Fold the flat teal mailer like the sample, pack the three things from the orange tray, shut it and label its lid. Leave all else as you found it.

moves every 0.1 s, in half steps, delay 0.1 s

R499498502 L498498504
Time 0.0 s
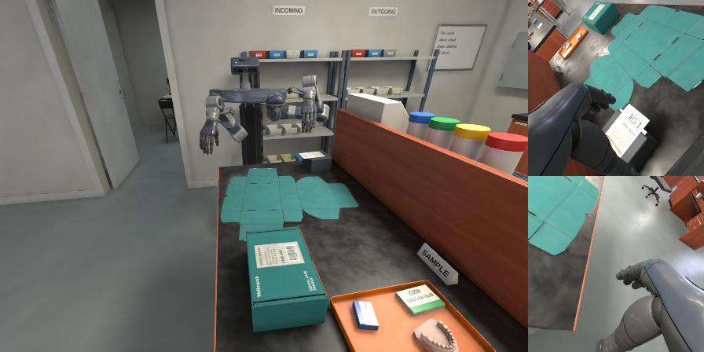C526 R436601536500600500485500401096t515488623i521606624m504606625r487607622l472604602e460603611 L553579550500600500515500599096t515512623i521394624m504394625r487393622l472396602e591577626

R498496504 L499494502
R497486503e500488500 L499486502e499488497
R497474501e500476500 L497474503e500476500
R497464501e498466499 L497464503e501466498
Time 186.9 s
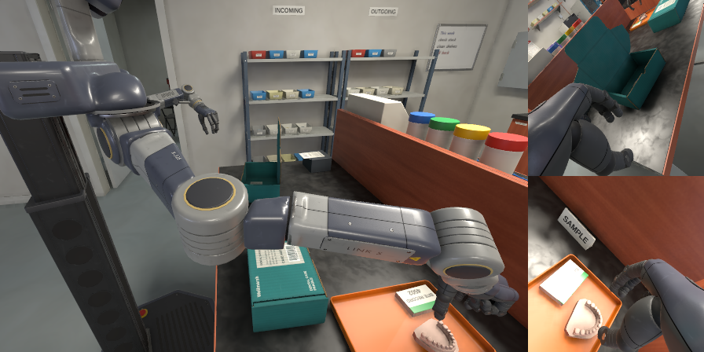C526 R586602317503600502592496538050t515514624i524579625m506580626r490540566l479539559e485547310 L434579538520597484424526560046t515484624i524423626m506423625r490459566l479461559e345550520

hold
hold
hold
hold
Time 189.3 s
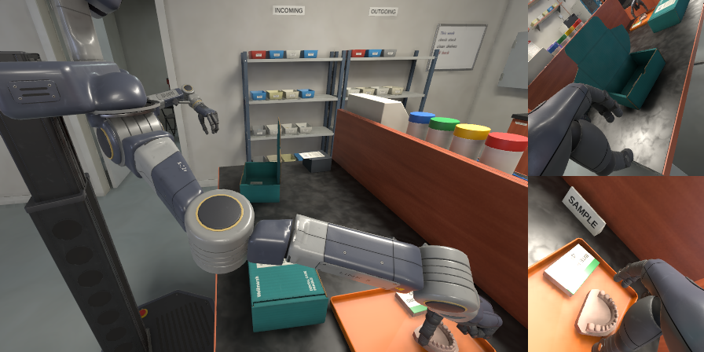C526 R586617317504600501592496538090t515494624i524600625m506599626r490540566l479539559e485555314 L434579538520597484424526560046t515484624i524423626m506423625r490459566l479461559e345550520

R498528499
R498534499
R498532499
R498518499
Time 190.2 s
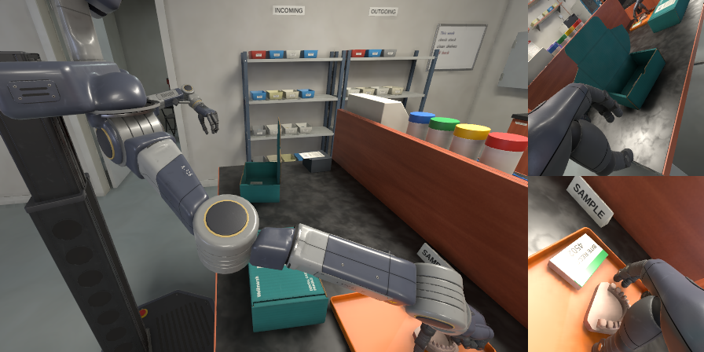C526 R586625317504600501592496538090t515494624i524600625m506599626r490540566l479539559e487559317 L434579538520597484424526560046t515484624i524423626m506423625r490459566l479461559e345550520

Rt500506500m500496499
Rt500505500i500495500m500495500
Rt500505500i500495500m500494500
Rt500506500i500495500m500494500
Ri500495500m500495500
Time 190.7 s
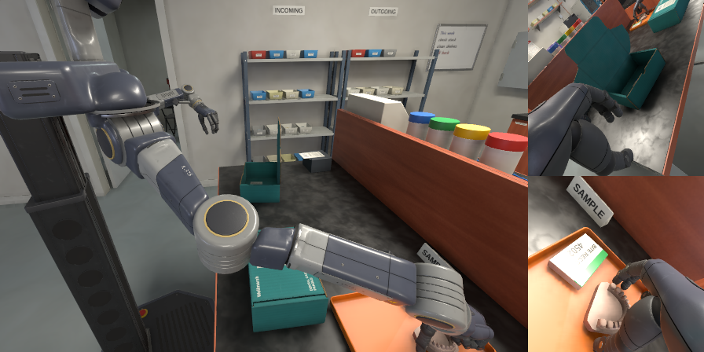C526 R586625317504600501592496538078t515501624i524593625m506594625r490540566l479539559e487559317 L434579538520597484424526560046t515484624i524423626m506423625r490459566l479461559e345550520

Rt500505500i500495500m500495500
Rt500505500i500495500m500495500
Rt500505500i500495500m500495500
Rt500500501i500499500m500495500
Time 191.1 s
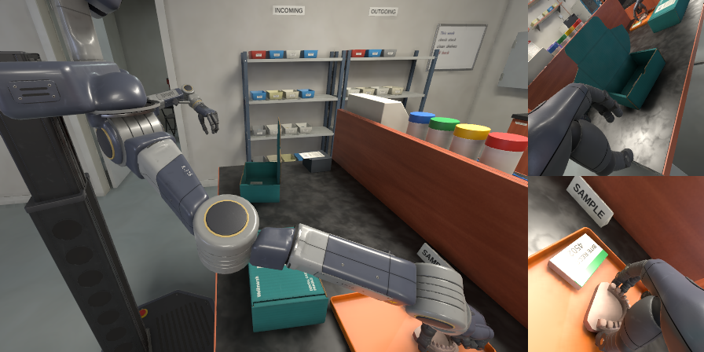C526 R586625317504600501592496538065t515507624i524587625m506587625r490540566l479539559e487559317 L434579538520597484424526560046t515484624i524423626m506423625r490459566l479461559e345550520

Rt500499500m500495500
Rm500495500
Rt500507500i499497500m500499500
Rt501515499i499494500m500497499r500500497l500500498
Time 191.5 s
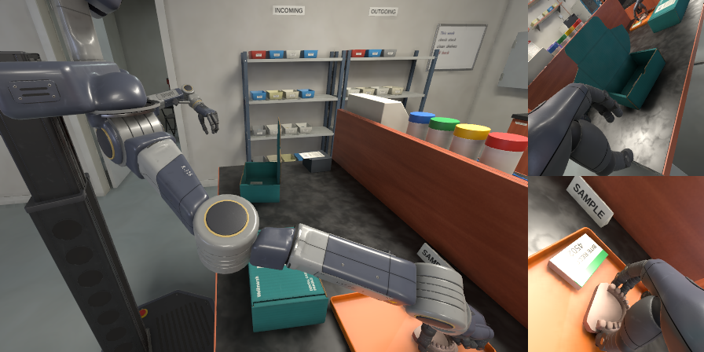C526 R586625317504600501592496538063t515506624i524586625m506582625r490540566l479539559e487559317 L434579538520597484424526560046t515484624i524423626m506423625r490459566l479461559e345550520

Rt501520499i499491500m500494499
R497500501t501517499r500500497l501500497
Rt501518498i499489499m500490498r500500497
Rl501501498
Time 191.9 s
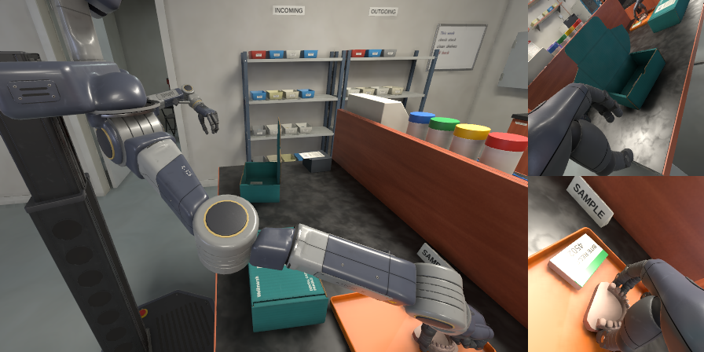C526 R586625317504600501592495538059t515510625i524585625m506583625r490540563l479539557e487559317 L434579538520597484424526560046t515484624i524423626m506423625r490459566l479461559e345550520

Rr500500497l500500498
Rm500492499l500500498
Ri500490500r500501497l500500498
hold
Rr500501498l500501498
hold
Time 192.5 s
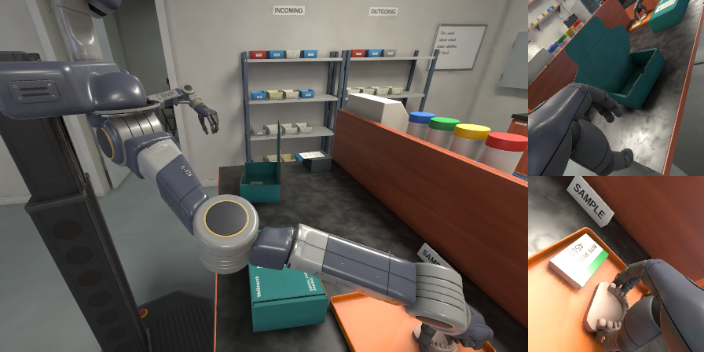C526 R586625317504600501592496538059t515509624i524584625m506582625r490541558l479540553e487559317 L434579538520597484424526560046t515484624i524423626m506423625r490459566l479461559e345550520

hold
Rr500501499l500501499
R498496499e504492500
R498482499e500484494
R498460499r499501499
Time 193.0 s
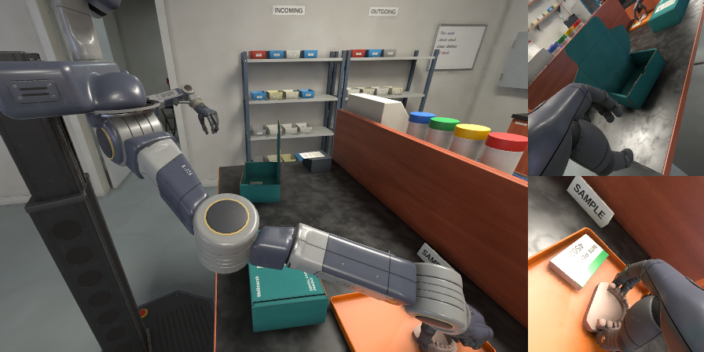C526 R586625317504600501592496538059t515509624i524584626m506582625r490542557l478542551e487559317 L434579538520597484424526560046t515484624i524423626m506423625r490459566l479461559e345550520

R498416499499500502500
R494382504498502506500
R475388524498504506500e472434458
R452414547498504504500e458440450
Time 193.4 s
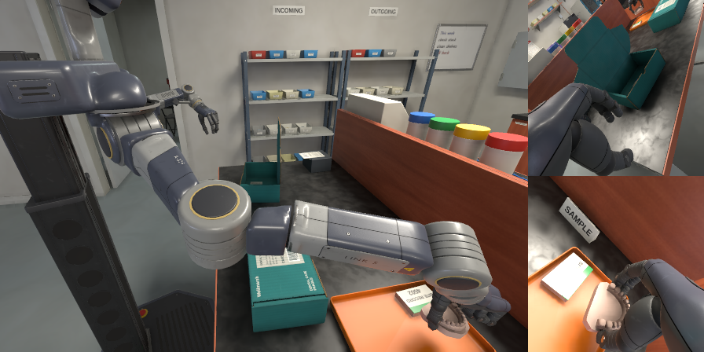C526 R585605318502600500593498537059t515509624i524584626m506582625r490543556l478542551e485550312 L434579537520597484424526560046t515484624i524423626m506423625r490459566l479461559e345550520

R433446563499506502500e447452450
R419474577501508503500e442464457
R408492587502508501500e445468464
R403492594502508501500e456458475
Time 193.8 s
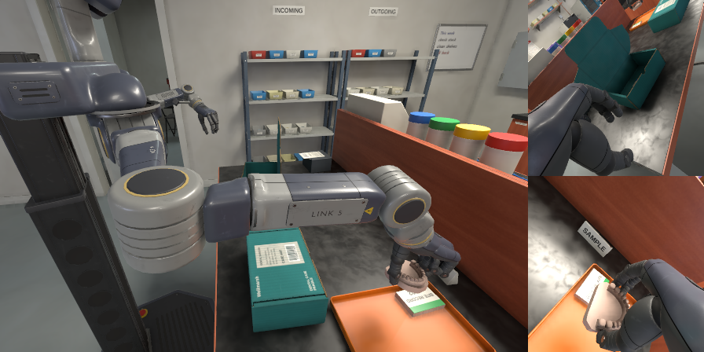C526 R570596333500600499595500532059t515509624i524584626m506582625r490543556l478542551e473539301 L434579537520597484424526560046t515484624i524423626m506423625r490459566l479461559e345550520

R399494597502508501500e469454485
R401492598502510501500
R402492596502510501500
R400494595501508503500
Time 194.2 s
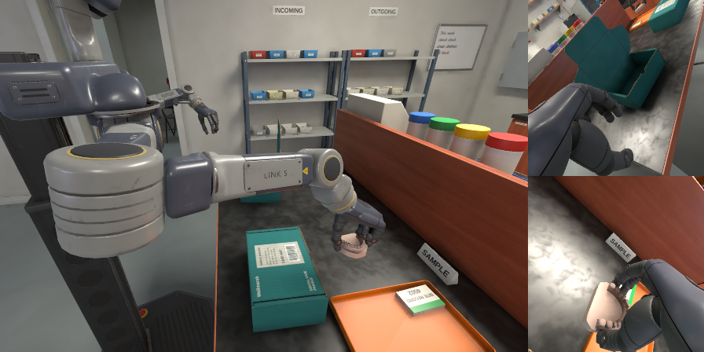C526 R549594354501600499597499525059t515509624i524584626m506582625r490543556l478542551e465530296 L434579538520597484424526560046t515484624i524423626m506423625r490459566l479461559e345550520

R402494596501508503500e520488510
R403492594502510501500e535496519
R403492594502510501500e550504525
R403492594502510501500e571508542
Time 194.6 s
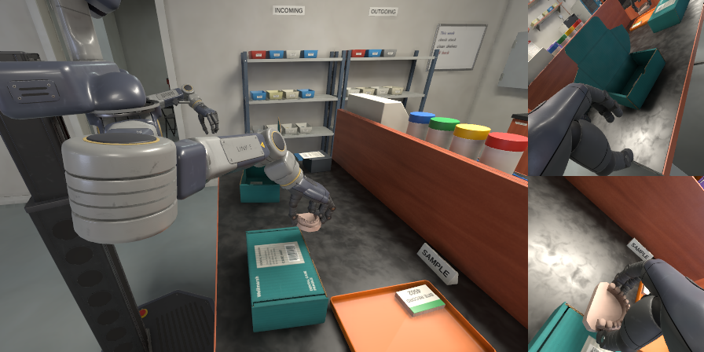C526 R527593375501600499598499518059t515509624i524584626m506582625r490543556l478542551e468527298 L434579538520597484424526560046t515484624i524423626m506423625r490459566l479461559e345550520

R403494594501510503500e594510567
R403494594501508503500e608512590
R404494592500508500500e617516626
R405494593500510500500e614520659
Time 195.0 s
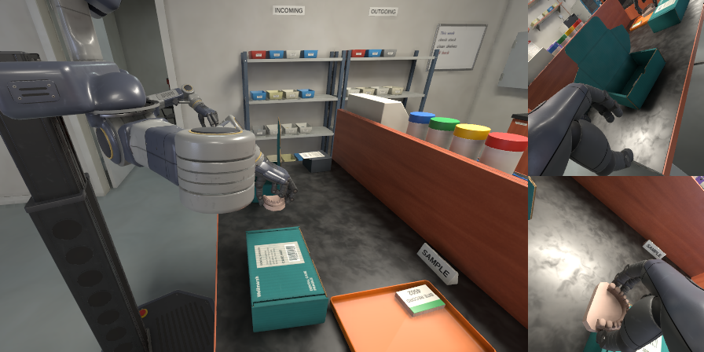C526 R506592396500600500599500512059t515509624i524584626m506582625r490543556l478542551e487530312 L434579538520597484424526560046t515484624i524423626m506423625r490459566l479461559e345550520

R421498604499510502500e595512689
R444504615499508502500e563476699
R472510627499508502500e528460685
R493514631502506501500e507486650
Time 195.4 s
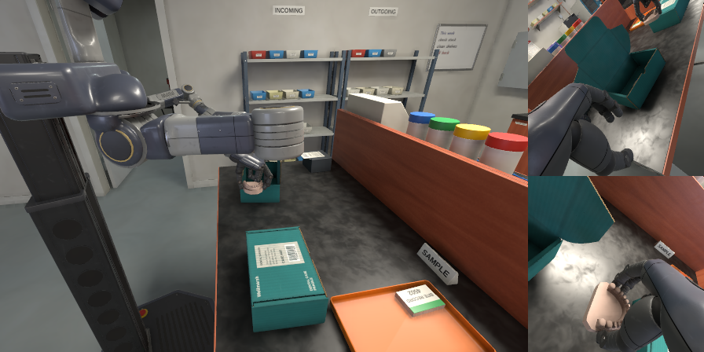C526 R491592420501600499600499505059t515509624i524584626m506582625r490543556l478542551e508530351 L434579538520597484424526560046t515484624i524423626m506423625r490459566l479461559e345550520

R506516632502504501500e494514625
R512516628500504500500e482520616
R514518629502506501500e472522610
R513516631e465520605
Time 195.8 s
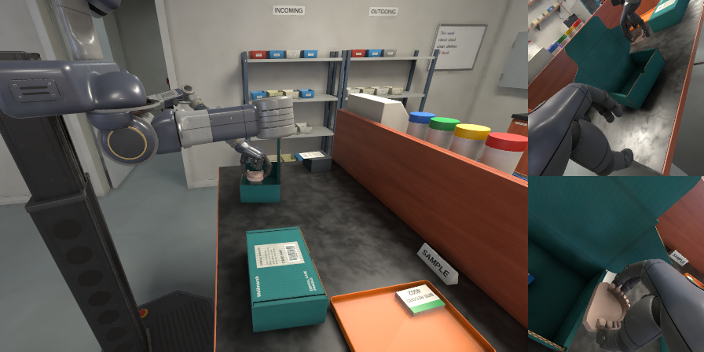C526 R493596450500600499600500500059t515509624i524584626m506582625r490543556l478542551e507530382 L434579538520597484424526560046t515484624i524423626m506423625r490459566l479461559e345550520

R508510601503502499500e466514581
R503504545e481504540
R502500505502500501500e498508504
R502496494502500501500e500500500
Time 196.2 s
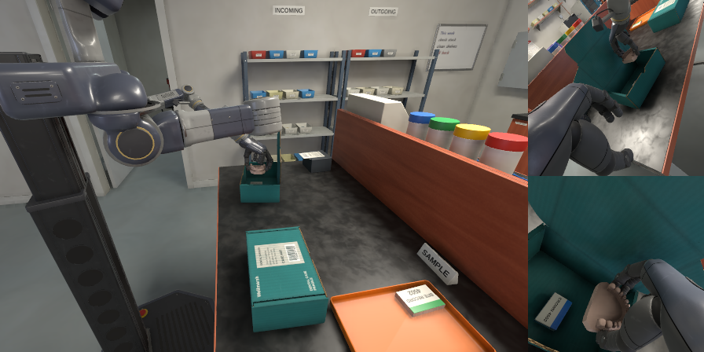C526 R494598468500600499600500498059t515509624i524584626m506582625r490543556l478542551e501533399 L434579538520597484424526560046t515484624i524423626m506423625r490459566l479461559e345550520

Re500500500
hold
R504516500
R514546497
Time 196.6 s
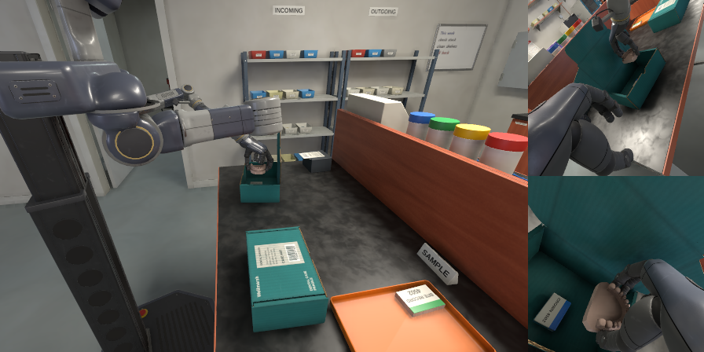C526 R495599467500600500600500498059t515509624i524584626m506582625r490543556l478542551e501533398 L434579538520597484424526560046t515484624i524423626m506423625r490459566l479461559e345550520

R517568496
R510578498e497538503
R502572496
R497558497
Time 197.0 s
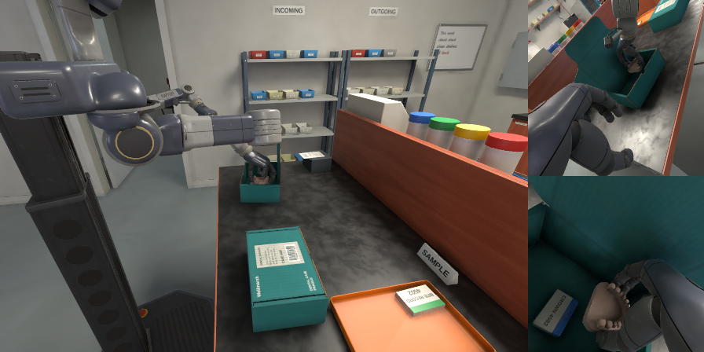C526 R498614467500600500600500498059t515509624i524584626m506582625r490543556l478542551e501540398 L434579538520597484424526560046t515484624i524423626m506423625r490459566l479461559e345550520

R498548499
R499540497
R500526496
R499510497
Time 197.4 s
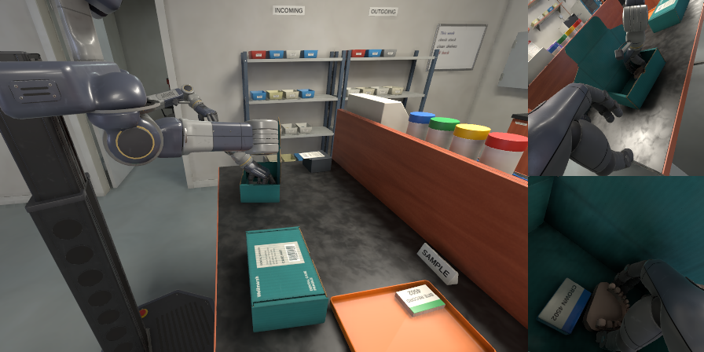C526 R497625467500600500600500498059t515509624i524584626m506582625r490543556l478542551e499547399 L434579538520597484424526560046t515484624i524423626m506423625r490459566l479461559e345550520

hold
hold
Rt501514499i499493499m500494499
Rt500505500i500498500m500498500
R499502497t500499500i500501500m500501500
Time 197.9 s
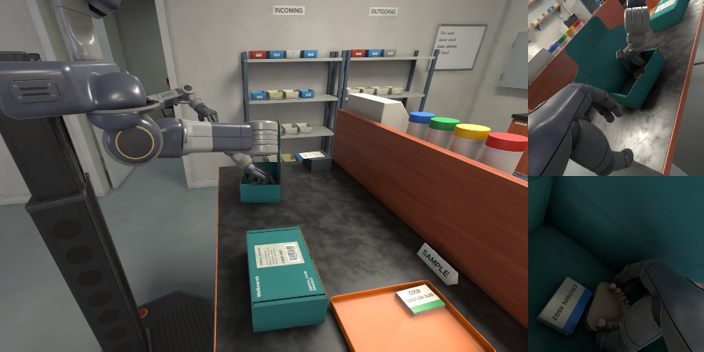C526 R497625467501600500600499498059t515509624i524584625m506582625r490543556l478542551e499548400 L434579538520597484424526560046t515484624i524423626m506423625r490459566l479461559e345550520

Rt500498500i500502500m500502500
Rt500497500i500503500m500503500
Rt500496500i500504500m500504500
Rt500492500i500508500m500510500r500500503l501498502
Rt500494500m500509500r500499504l501498503
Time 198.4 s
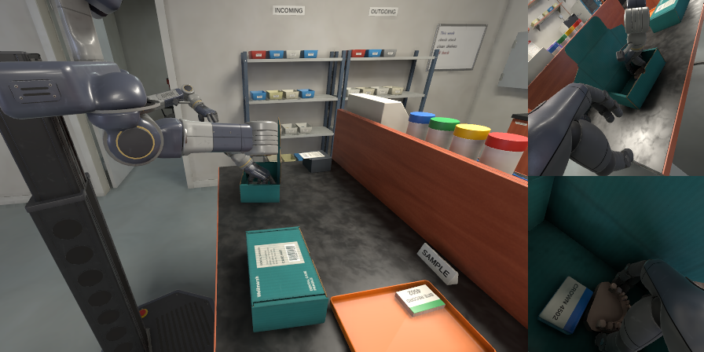C526 R497626467500600500600500498067t515505624i524588625m506585625r490543556l478542551e499548400 L434579538520597484424526560046t515484624i524423626m506423625r490459566l479461559e345550520

Rr500498507l501498506
Rr500499504
Rr500500504
Rr500500502l500500502
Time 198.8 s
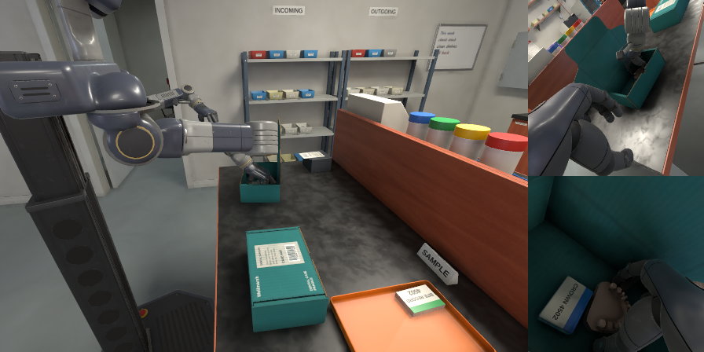C526 R497625467500600500600500498080t515499624i524594625m506594625r490541562l479539557e499548400 L434579538520597484424526560046t515484624i524423626m506423625r490459566l479461559e345550520

Rr500500502l500500502
Rr500500502
R499490497e502486501
R499442497r500499501e507462499
R500392496e513440488
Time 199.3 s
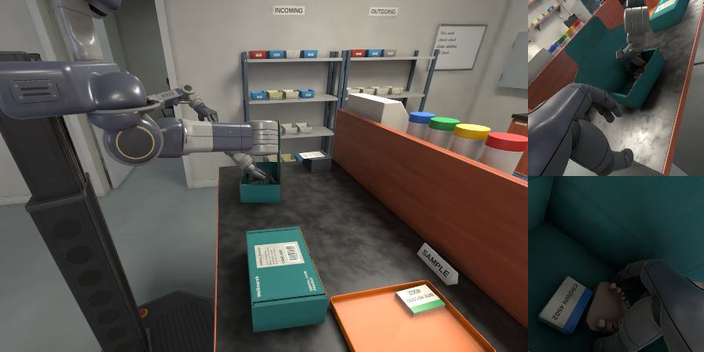C526 R497625467500600500600500498080t515499624i524594625m506594625r490541565l478539559e499547400 L434579538520597484424526560046t515484624i524423626m506423625r490459566l479461559e345550520

R499372487e515434480 Le502500501
R494378472e517438470 Le502500501
R490414431500498500500e524454443
R487454391500496500500e528468416
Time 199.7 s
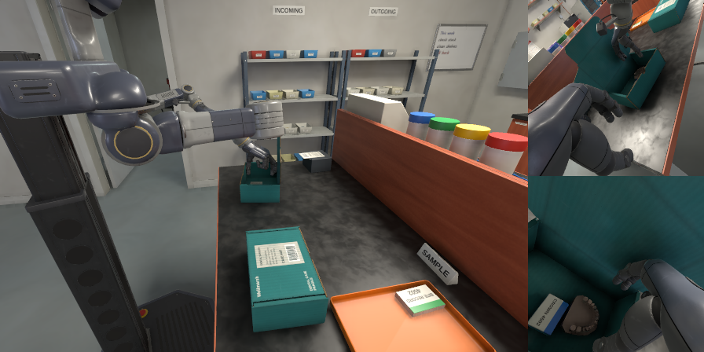C526 R497599465500600500600500498080t515499624i524594625m506594625r490540566l478539559e502533395 L434579538520597484424526560046t515484624i524423626m506423625r490459566l479461559e345550520

R486478371500494500500e526478400
R484488366e520486394
R482492365499496502500e512490386
R486494367497494501500e504488376
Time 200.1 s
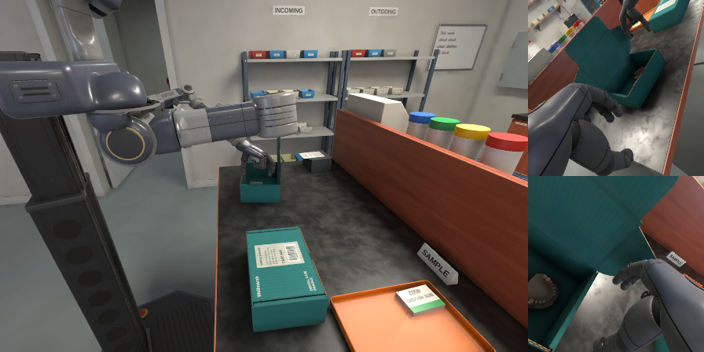C526 R494592439501600501600499502080t515499624i524594625m506594625r490540566l478539559e508527374 L434579538520597484424526560046t515484624i524423626m506423625r490459566l479461559e345550520

R506496370497494501500e486480356
R533498377499496502500e463478333
R566502393499494502500e438480325
R593504411500494500500e423484347
